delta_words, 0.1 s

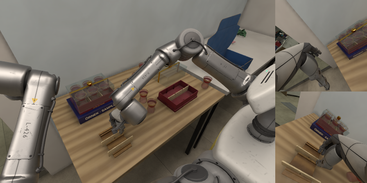R -82 624 443, 0 100 0, -62 0 79, 26, tips 15 30 134, 25 72 136, 7 72 135, -11 43 71. L -356 425 384, 0 100 0, 66 0 -75, 104, tips 9 10 133, 25 -112 135, 6 -113 135, -11 -113 131. Base. Camera 700, 1 66 75, 100 -2 0

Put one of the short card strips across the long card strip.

R down 6 close 5t501505500i500496500m500496500r500500500 L right 0 B500500500
